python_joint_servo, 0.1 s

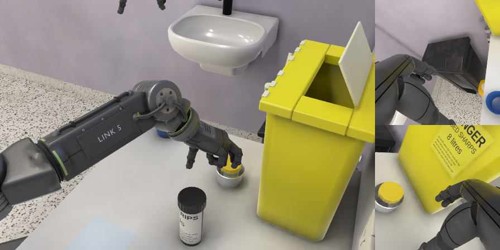R joints 47 66 -45 97 50 -64 46, 576 -406 1040, 6 5 -100, 95 -30 5, 77, tips 13 -6 105, 20 84 105, 5 84 105, -8 34 55, -18 33 50. L joints 131 6 -112 87 95 -68 80, 534 -64 1248, 0 0 -100, -100 0 0, 81, tips 13 10 103, 18 -89 104, 3 -90 105, -11 -90 102, -24 -88 86. Torso joints 812. Camera 336 -911 1554, 28 75 -60, 94 -34 1
right.servo_j([0.818, 1.160, -0.787, 1.688, 0.873, -1.113, 0.802])
right.gripper.move(0.077)
right.move_thumb(0.013, -0.006, 0.105)
right.move_index(0.020, 0.084, 0.105)
right.move_middle(0.005, 0.084, 0.105)
right.move_ring(-0.008, 0.034, 0.055)
right.move_little(-0.018, 0.033, 0.050)
left.servo_j([2.281, 0.099, -1.957, 1.527, 1.657, -1.195, 1.399])
left.gripper.move(0.081)
left.move_thumb(0.013, 0.010, 0.103)
left.move_index(0.018, -0.089, 0.104)
left.move_middle(0.003, -0.090, 0.105)
left.move_ring(-0.011, -0.090, 0.102)
left.move_little(-0.024, -0.088, 0.086)
torso.move(0.812)

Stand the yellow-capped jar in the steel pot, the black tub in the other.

right.servo_j([0.767, 1.359, -0.756, 1.748, 1.102, -1.031, 0.569])
right.move_little(-0.018, 0.033, 0.049)
